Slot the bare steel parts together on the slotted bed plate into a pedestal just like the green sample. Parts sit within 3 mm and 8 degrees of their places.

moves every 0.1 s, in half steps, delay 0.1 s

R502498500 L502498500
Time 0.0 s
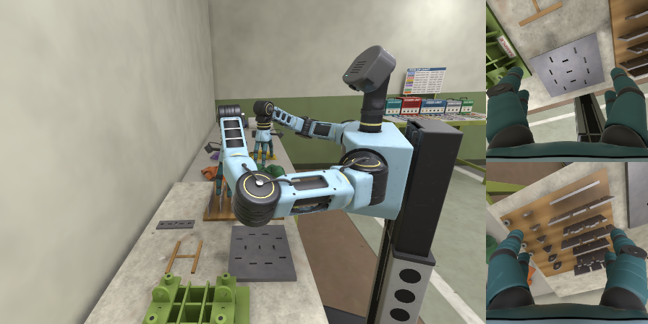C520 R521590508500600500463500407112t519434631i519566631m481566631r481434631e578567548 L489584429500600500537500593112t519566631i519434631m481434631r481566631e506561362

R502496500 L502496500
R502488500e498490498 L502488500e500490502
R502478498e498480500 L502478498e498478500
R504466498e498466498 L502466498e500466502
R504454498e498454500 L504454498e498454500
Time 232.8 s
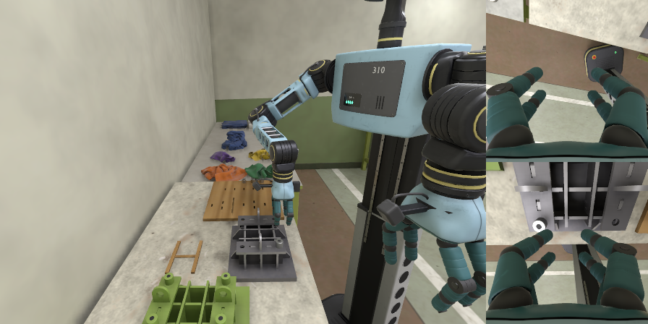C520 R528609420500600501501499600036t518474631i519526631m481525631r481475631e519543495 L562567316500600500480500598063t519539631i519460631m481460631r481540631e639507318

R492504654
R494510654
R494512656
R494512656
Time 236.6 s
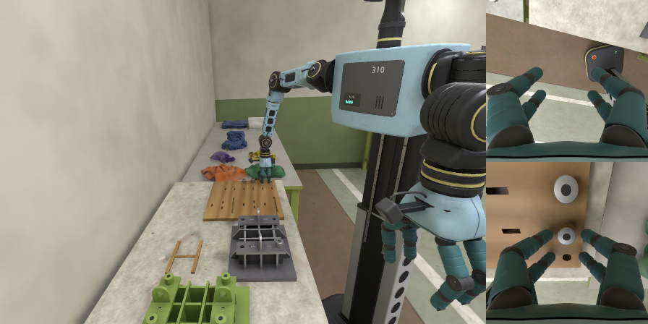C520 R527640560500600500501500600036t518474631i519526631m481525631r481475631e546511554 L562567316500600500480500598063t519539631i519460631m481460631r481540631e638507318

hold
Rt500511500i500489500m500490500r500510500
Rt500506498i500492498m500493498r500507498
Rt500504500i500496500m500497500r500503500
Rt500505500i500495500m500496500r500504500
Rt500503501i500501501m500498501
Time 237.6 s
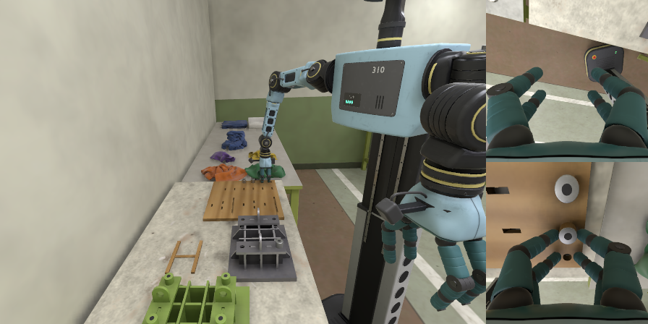C520 R527640560500600500501500600021t518483631i519520631m481517631r481484631e546511554 L562567316500600500480500598063t519539631i519460631m481460631r481540631e638507318

R500470500t500517492i500471485m500477488r500523488
R500446490t500517493i500471486m500486493r500515493
R499422472i500473487m500488494r500512494
R494412444t500516494i500473488
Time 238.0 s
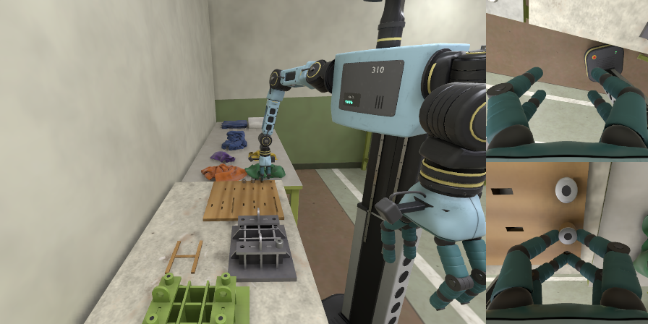C520 R527637560500600500501500600017t518485630i519518631m481506626r481495626e547508555 L562567316500600500480500598063t519539631i519460631m481460631r481540631e638507318

R490412414t500515494i500474488m500489494r500511494
R483424386i500475489m500490495r500510495
R478438369t500514495i500476490r500509496e516478504
R478452359i500477490m500491496r500508496
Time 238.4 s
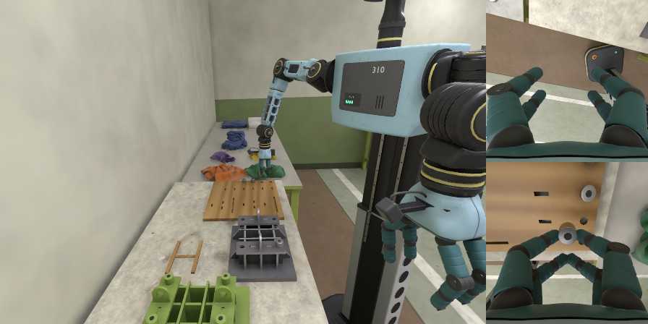C520 R525624548500600501501499600017t518484630i519518631m481506627r481495626e552497556 L562567316500600500480501598063t519539631i519460631m481460631r481540631e638507318

R476464355t500513495m500492496
R478470355i500478490r500507496
R478474353t500512495i500479491m500493497r500506497
R478474353t500512496i500480492m500494497
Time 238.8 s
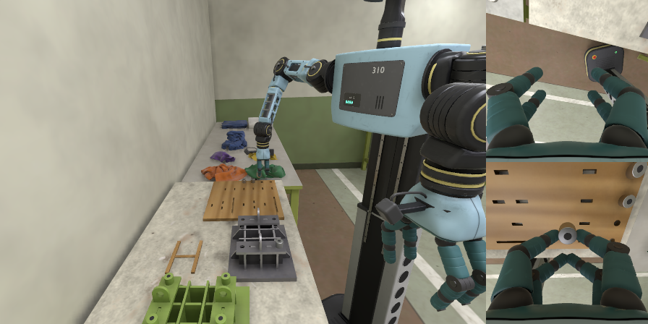C520 R521617526500600501501499600017t518484630i519518631m481506627r481494627e551499556 L562567316500600500480500598063t519539631i519460631m481460631r481540631e638507318

R478476353
R478476353
R478476353m500495498r500505498
R478474353t500511496i500481493
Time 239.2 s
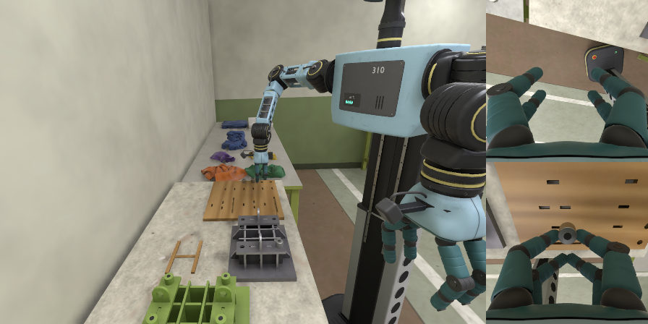C520 R517613502500600501501499600017t518484631i519518631m481506627r481494627e544508553 L562567316500600500480500598063t519539631i519460631m481460631r481540631e638507318

R478474353m500496498r500504498
R478474353t500510496i500482493e428572422
R480474352m500497498r500503498e428566410
R480474352t500510497i500483494m500497499r500503499
